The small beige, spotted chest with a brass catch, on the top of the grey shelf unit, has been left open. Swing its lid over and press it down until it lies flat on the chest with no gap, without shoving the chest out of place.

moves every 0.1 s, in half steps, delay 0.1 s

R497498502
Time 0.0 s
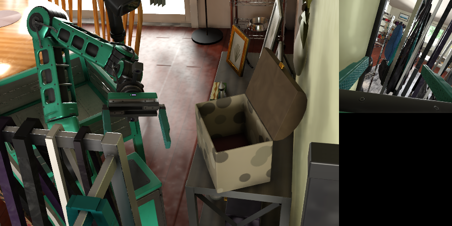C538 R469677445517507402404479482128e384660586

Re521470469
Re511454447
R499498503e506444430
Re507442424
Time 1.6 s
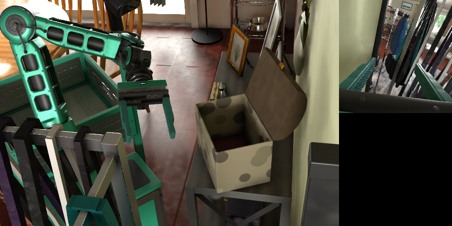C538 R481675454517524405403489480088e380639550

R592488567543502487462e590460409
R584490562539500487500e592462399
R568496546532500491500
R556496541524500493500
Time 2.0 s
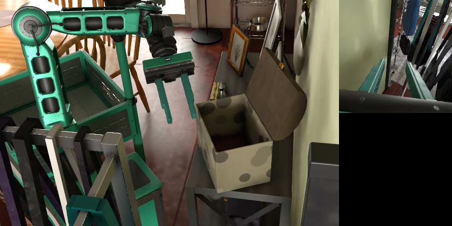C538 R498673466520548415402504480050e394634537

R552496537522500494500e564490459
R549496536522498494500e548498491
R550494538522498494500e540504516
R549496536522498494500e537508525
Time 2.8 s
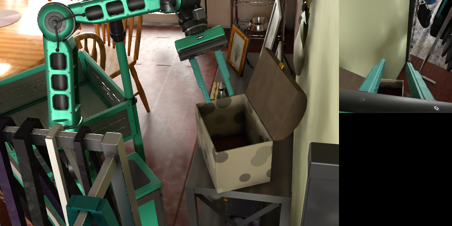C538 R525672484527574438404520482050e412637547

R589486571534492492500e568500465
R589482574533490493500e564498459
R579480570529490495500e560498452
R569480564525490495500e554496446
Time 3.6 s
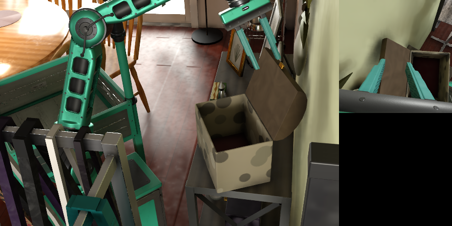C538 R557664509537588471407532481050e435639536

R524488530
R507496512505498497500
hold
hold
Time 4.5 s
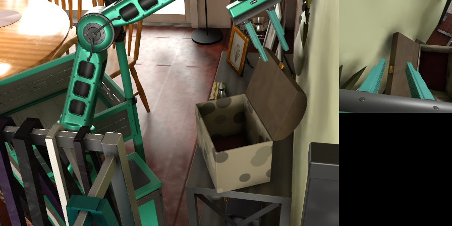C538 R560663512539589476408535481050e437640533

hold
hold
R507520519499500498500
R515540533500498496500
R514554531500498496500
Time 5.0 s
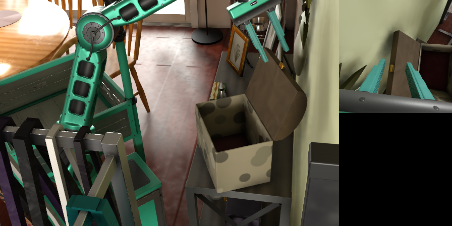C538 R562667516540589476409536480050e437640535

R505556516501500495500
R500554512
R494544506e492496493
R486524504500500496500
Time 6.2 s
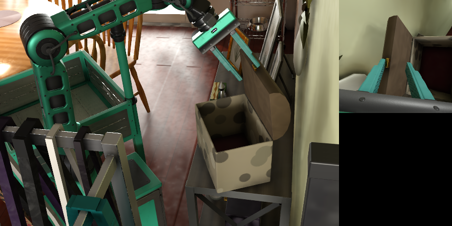C538 R538677512561577481421558482050e404631499

R419522484504502484540e475528346
R431524489503502485540e484532373
R449524492501500490540
R471520498501500495540
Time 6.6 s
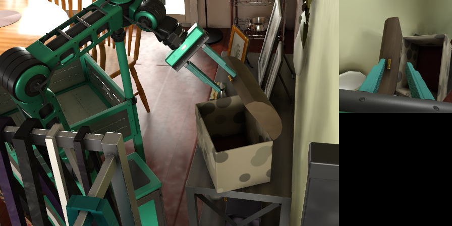C538 R524682509570570482428568483050e399637473

R490518499502502499540
R499518503499502503540
R502518503497500506538
R497528502497500511500
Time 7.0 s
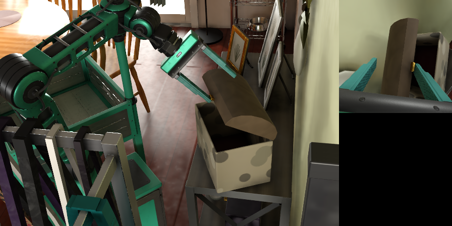C538 R523686509569570482427567484090e399637472

R492540502498500513500
R487552501498500513500
R486556499497500511500
R486558499496500509500
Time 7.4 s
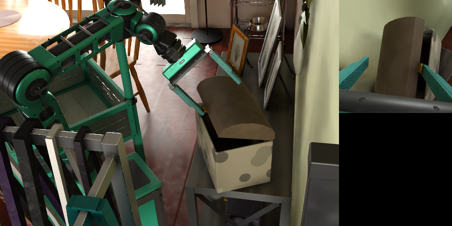C538 R521697509562576480422560483128e401637474

R487550501499500505500
R491540501500500504500
R494528501
R497518502
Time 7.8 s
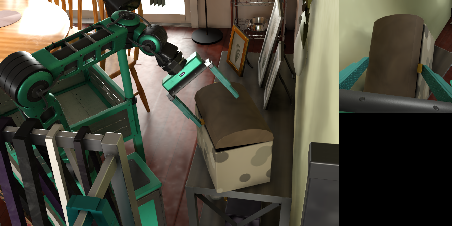C538 R520706508560578480420557483128e402637473

R497512502
R498508501
R498504501
R499502503
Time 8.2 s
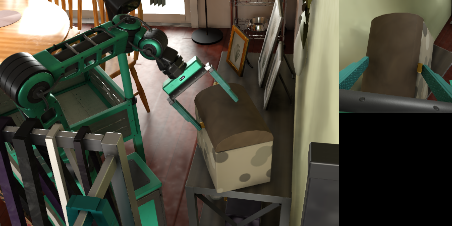C538 R520708508560578480420557483128e402637472

R499502503
R499504503
R499504503
R497504502
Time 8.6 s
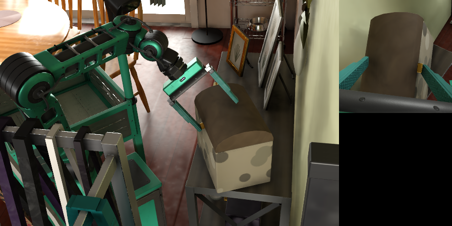C538 R520710508559578480420557483128e402637472

R497504502
R497508502
R497514502
R495512503
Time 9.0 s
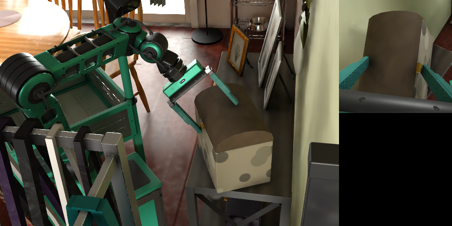C538 R520711508560578480420557483128e402638471

R495508503
R494508501
hold
R494506501
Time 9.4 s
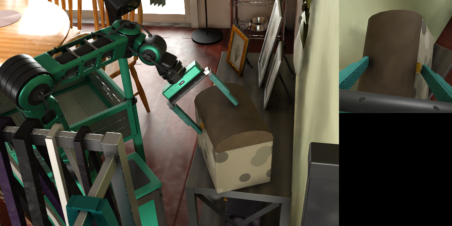C538 R520712508561576480421559483128e402638470

R483494498
R466478494
R464454493499498505500
R468436497497500511500
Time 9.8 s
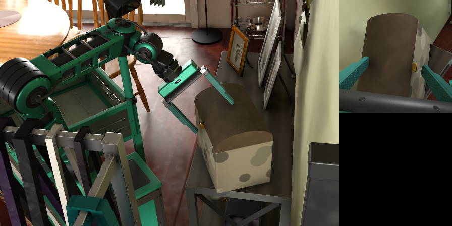C538 R515707507560578481420557482128e400639468

R476426498496500516500
R483418498495500519500
R490418499493502520500
R495422503493502520500
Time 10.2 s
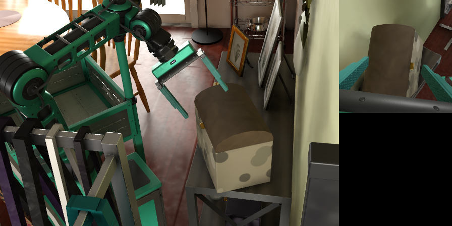C538 R511691506549584478413546481128e399635479

R499436503496500516500
R498454501497500511500
R498472501
R498488501
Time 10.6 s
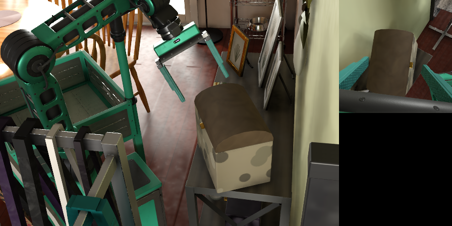C538 R511681506542588477409538480128e401632493

hold
hold
hold
hold
hold
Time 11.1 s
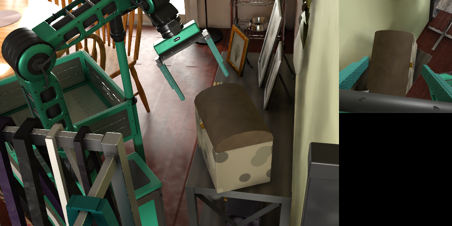C538 R511681506542588477410538480128e401632493

R499496503
hold
hold
R497496502
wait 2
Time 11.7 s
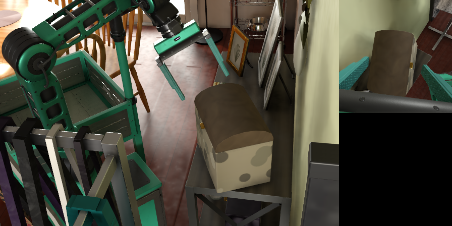C538 R511680506542588477410538480128e401632493

hold
hold
hold
hold
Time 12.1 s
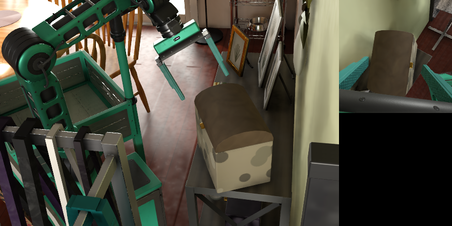C538 R511680506542588477410538480128e401632493

hold
hold
hold
hold
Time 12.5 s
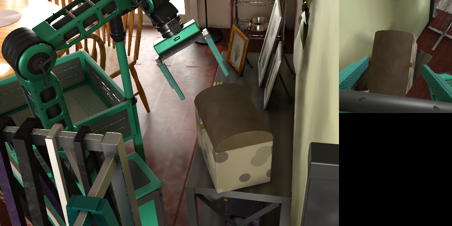C538 R511680506542588477410538480128e401632493

done
